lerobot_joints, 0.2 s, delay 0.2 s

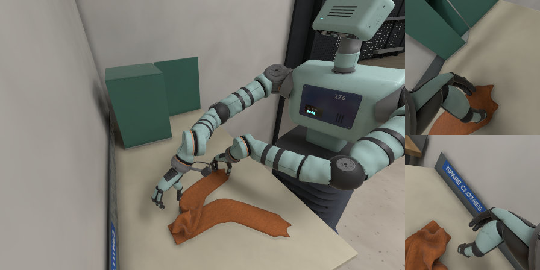R joints 70 31 -42 65 57 -87 74, 696 -168 107, 3 0 -100, 98 -17 3, 41, tips 13 12 105, 18 66 105, 3 66 105. L joints 76 3 -72 73 74 -58 25, 415 -225 27, 0 -2 -100, -25 97 -2, 42, tips 13 -12 104, 18 -67 105, 3 -67 105. Torso joints 228. Base. Camera 864 229 590, -53 -68 -51, -77 63 -4
{"right_j1.pos": 69.9, "right_j2.pos": 31.3, "right_j3.pos": -41.8, "right_j4.pos": 64.8, "right_j5.pos": 57.0, "right_j6.pos": -86.7, "right_j7.pos": 73.9, "right_grip.pos": 51, "right_thumb_x.pos": 12.9, "right_thumb_y.pos": 12.3, "right_thumb_z.pos": 104.8, "right_index_x.pos": 18.0, "right_index_y.pos": 66.1, "right_index_z.pos": 105.1, "right_middle_x.pos": 3.3, "right_middle_y.pos": 65.8, "right_middle_z.pos": 105.1, "left_j1.pos": 76.1, "left_j2.pos": 2.7, "left_j3.pos": -71.9, "left_j4.pos": 72.6, "left_j5.pos": 73.8, "left_j6.pos": -58.2, "left_j7.pos": 25.2, "left_grip.pos": 53, "left_thumb_x.pos": 12.9, "left_thumb_y.pos": -12.0, "left_thumb_z.pos": 104.2, "left_index_x.pos": 18.1, "left_index_y.pos": -66.8, "left_index_z.pos": 105.3, "left_middle_x.pos": 3.3, "left_middle_y.pos": -67.3, "left_middle_z.pos": 105.3, "t1.pos": 228.3, "forward.pos": 0.0, "left.pos": 0.0, "turn_left.pos": 0.0}

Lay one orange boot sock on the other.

{"right_j1.pos": 69.9, "right_j2.pos": 31.3, "right_j3.pos": -41.8, "right_j4.pos": 64.7, "right_j5.pos": 56.9, "right_j6.pos": -86.6, "right_j7.pos": 73.8, "right_grip.pos": 51, "right_thumb_x.pos": 13.0, "right_thumb_y.pos": 12.3, "right_thumb_z.pos": 104.3, "right_index_x.pos": 17.6, "right_index_y.pos": 66.4, "right_index_z.pos": 105.0, "right_middle_x.pos": 3.3, "right_middle_y.pos": 66.6, "right_middle_z.pos": 104.8, "left_j1.pos": 74.7, "left_j2.pos": 1.5, "left_j3.pos": -72.5, "left_j4.pos": 69.8, "left_j5.pos": 72.8, "left_j6.pos": -56.2, "left_j7.pos": 22.9, "left_grip.pos": 53, "left_thumb_x.pos": 12.8, "left_thumb_y.pos": -12.3, "left_thumb_z.pos": 104.2, "left_index_x.pos": 18.2, "left_index_y.pos": -67.5, "left_index_z.pos": 105.4, "left_middle_x.pos": 3.3, "left_middle_y.pos": -67.2, "left_middle_z.pos": 105.8, "t1.pos": 228.3, "forward.pos": 0.0, "left.pos": 0.0, "turn_left.pos": 0.0}
